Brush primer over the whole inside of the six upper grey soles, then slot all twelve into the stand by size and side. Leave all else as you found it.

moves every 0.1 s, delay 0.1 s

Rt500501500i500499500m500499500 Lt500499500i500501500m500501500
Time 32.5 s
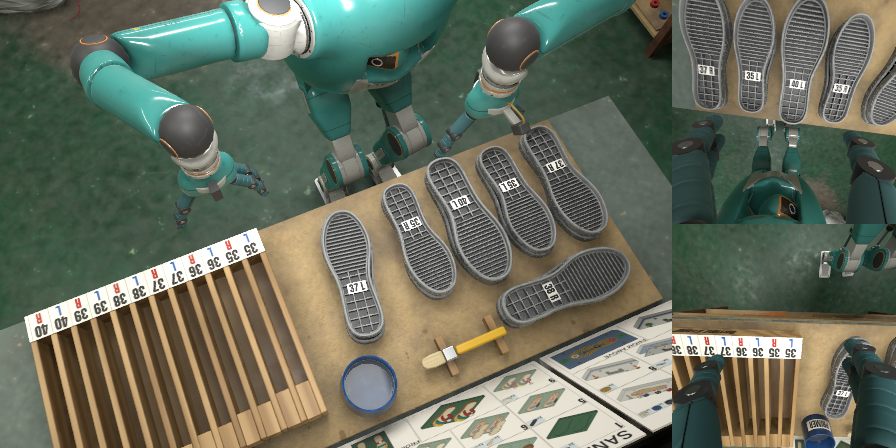C568 R444731354499600500589501545126t500425646i512574647m488574647e396701404 L555725383500600499411500454126t500575645i512426647m488426647e610681432

R500498500t500509500i500491500m500491500 L500498500t500491500i500509500m500509500
R500495500t500512500i500488500m500488500 L500495500t500488500i500512500m500512500
R500495500t500511500i500489500m500489500 L500495500t500489500i500511500m500511500
Rt500508499i500490499m500490499 Lt500492500i500511500m500511500
Rt500507500i500489500m500489500 Lt500493500i500511500m500511500
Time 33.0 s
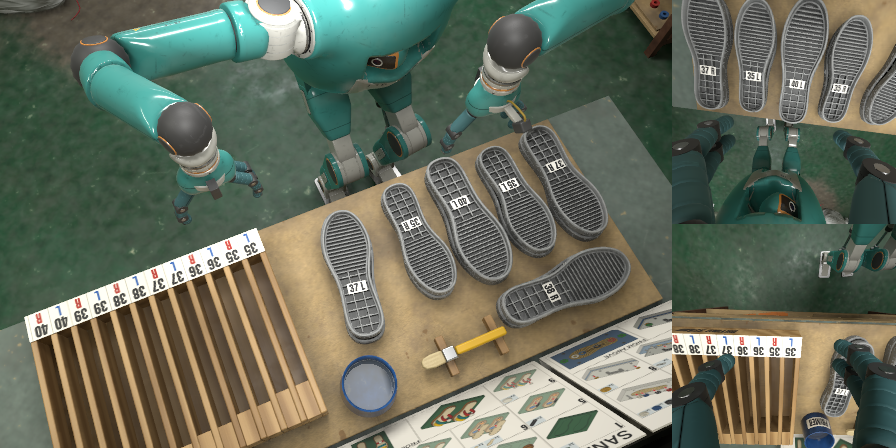C568 R444730354499600500589501545107t500437646i512561647m488561647e397701403 L555724383500600499411500454107t500563646i512438647m488438647e610680432

Rt500506500i500489500m500489500 Lt500494500i500511500m500511500
Rt500506500i500488500m500488500 Lt500494500i500511500m500511500
Rt500507500i500489500m500489500 Lt500494500i500511500m500511500
Rt500508500i500489500m500489500 Lt500493500i500511500m500511500
R500499500t500508500i500488500m500488500 L500499500t500492500i500511500m500511500
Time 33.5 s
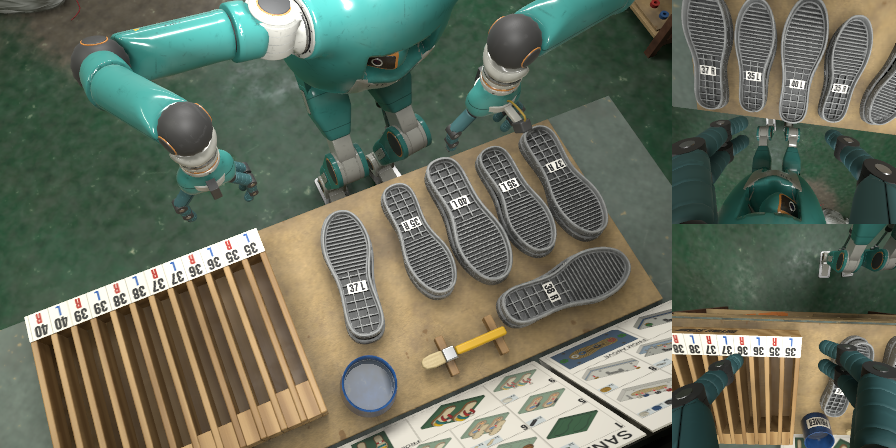C568 R444730354499600500589501545081t500447646i512545647m488545647e397701403 L555724383500600499411500454081t500554646i512455647m488455647e610680432

R500495500t500508500i500488500m500488500e500503496 L499494500t500491500i500512500m500512500e500501497
R500488501t500509500i500488500m500488500e500500494 L499486501t500491500i500512500m500512500e500498496
R500480501499500499500t500509500i500494500m500494500e500491496 L500480501499500500500t500491500i500512500m500512500e500492497
R499475501t500510500i500495500m500495500e501483498 L500475501t500491500i500511500m500511500e498488498
R499475501t500512500i500496500m500496500e501480499 L500474501t500489500i500506500m500506500e496485499
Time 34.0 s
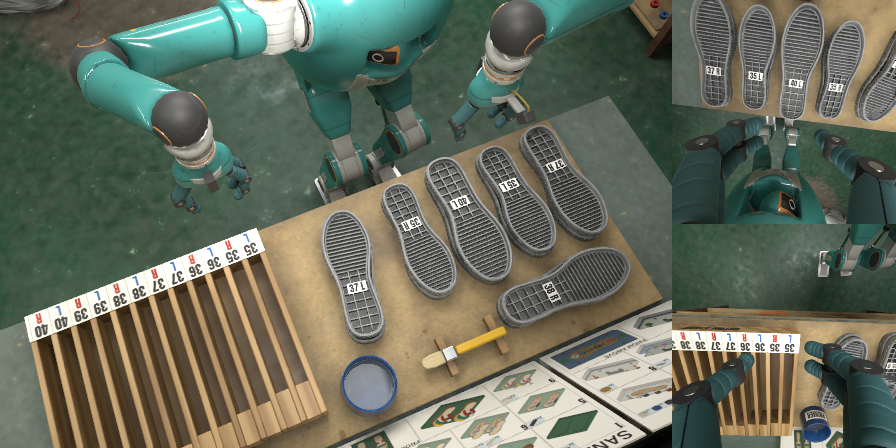C568 R444721355500600499589500545052t500461646i512530647m488530647e397698402 L555715384500600498411499454049t500540646i512473647m488473647e610677431

R500478500t500512500e501480500 L500478500500500499500t500488500i500504500m500504500e496484500
R500479500t500506499i500493499m500493499e500480501 L500479500t500488500e497483501
R500478500t500513496i500488497m500488497e500478501 L499477500t500496499i500505499m500505499e497481503
R500476501499500500500t500503499i500498499m500498499e500476502 L499476501499500500500t500491496i500509497m500509497e496479504
R500478501t500500501i500503501m500503501e499476504 L500479501t500497500i500500499m500500499e496480505
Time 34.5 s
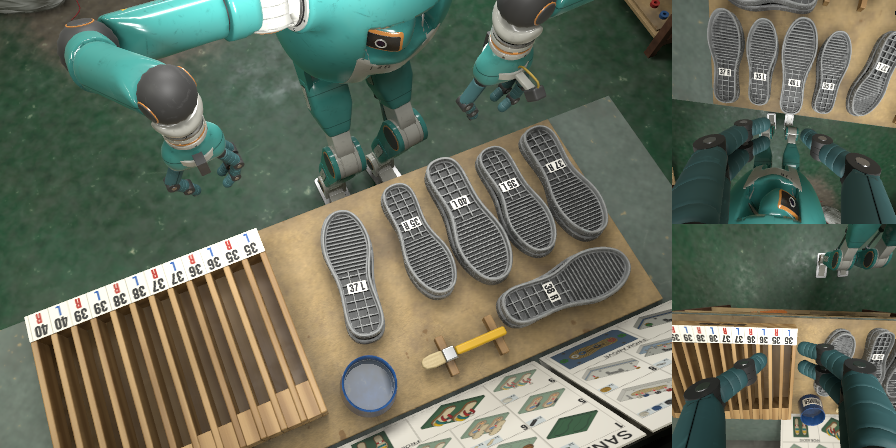C568 R444710355500600499589500545028t500475644i512520645m488520645e397689402 L555703384501600498411500454031t500527646i512478647m488478647e608669431

R500481500e499476504 L500481500i500497501m500497501e496481505
R500481500i500504501m500504501e499473505 L500481500e495480506
R501480499e500469507 L500481500e493480507
R501485499501500500500e500468508 L501485499501500501500i500499500m500499500e493484507
R501492498e501467509 L501493498e493489507
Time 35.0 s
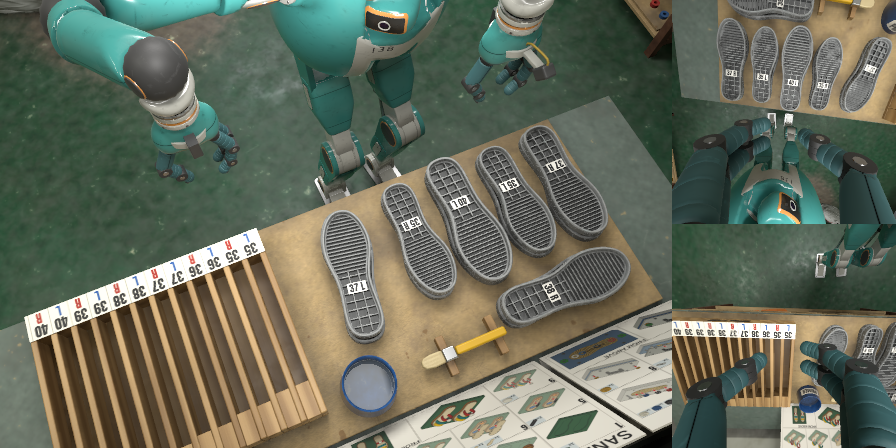C568 R444698355500600499589501545036t500473646i512526647m488526647e397674404 L555692384501600497411500454029t500524646i512477647m488477647e605658435

R501499497501500500500 L501501497501500501500e496498502
R501503498501500501500 L501504498501500500500
R500504499
hold
hold
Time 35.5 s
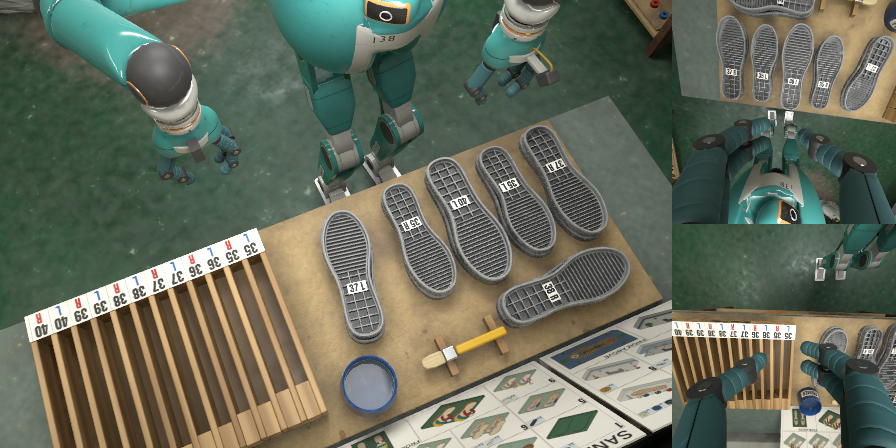C568 R445698354499600501589501545036t500473646i512526647m488526647e398665406 L555692383500600499411500454030t500524646i512477647m488477647e603657436

L500498501
R501499501500499499500
R503500500500498498500
R505502501501496496500
R508504502501494494500
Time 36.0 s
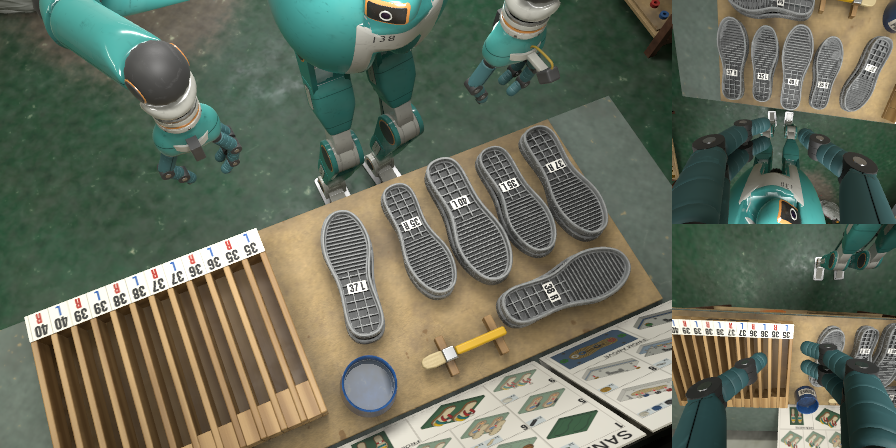C568 R446699354502600501588498548036t500473646i512526647m488526647e397666406 L555692383500600499411500454030t500524646i512477647m488477647e603657436

R512505502501491492500
R516506503501489490500
R519507503501488488500
R523507504500486485500e494510499
R526506505499484482500
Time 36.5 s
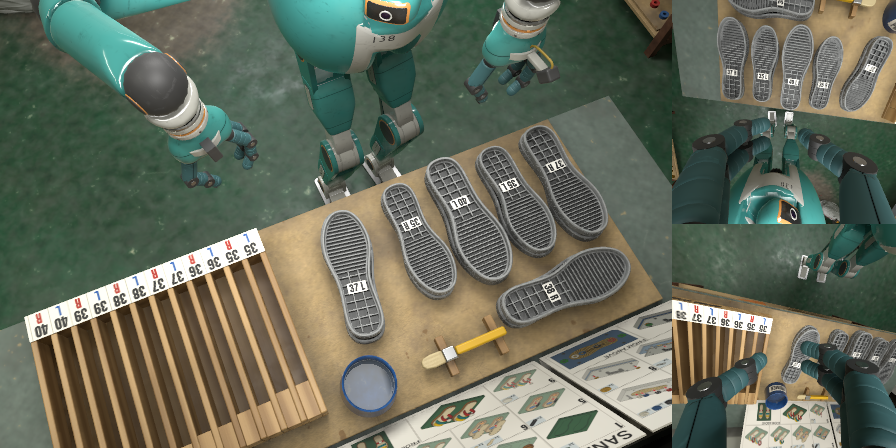C568 R455702356520598505574481564036t500473646i512526647m488526647e396668407 L555692383500600499411500454030t500524646i512477647m488477647e603656436

R532505506499482478500
R534504507499482477500
R535500507497483476500e496514498
R538496507496484473500e496518497
R540492506495485471500e496518497
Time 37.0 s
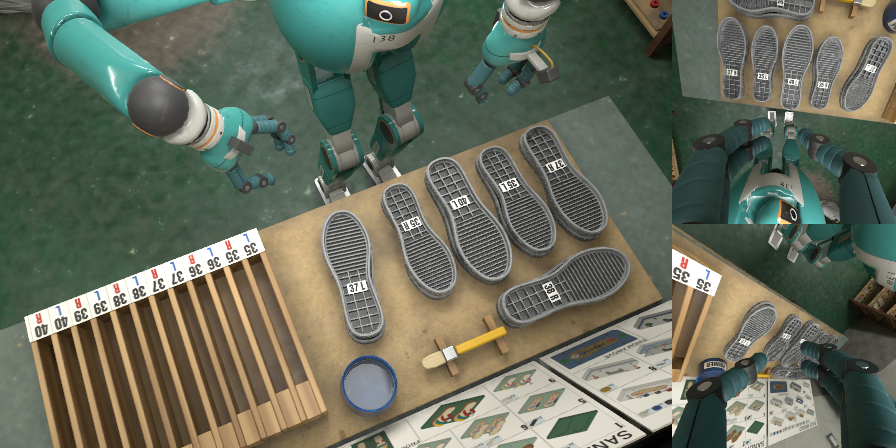C568 R475703360557581515536459584036t500473646i512526647m488526647e394675406 L555692383501600499411500454030t500524646i512477647m488477647e603657436

R540489505493487469500
R540484504492489468500
R539482501492492467500e500519494
R538479498491495467500e501521492
R535478494491499467500e502522491
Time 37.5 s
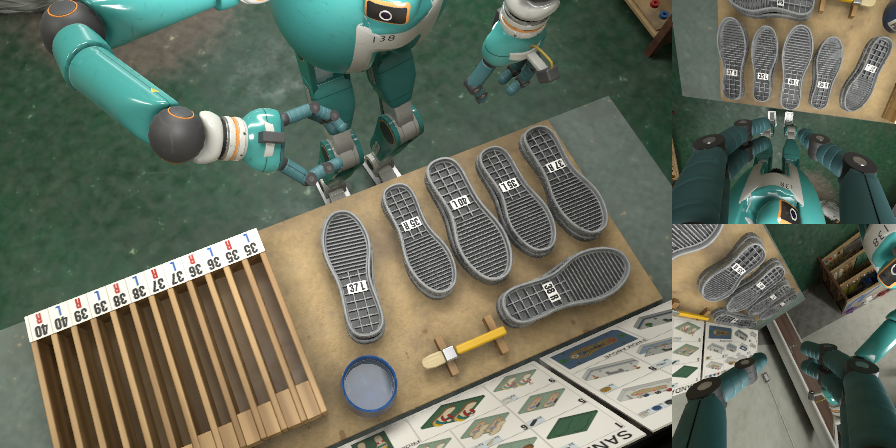C568 R495695362588544520498462592036t500473646i512526647m488526647e393682404 L555692383500600499411500454030t500524646i512477647m488477647e603657436

R533477490491503468500e505522491
R531481485493507471500e507523488
R530483481494511475500e509520487
R529490477497514479500e511518486
R528495474500517483500e513516485
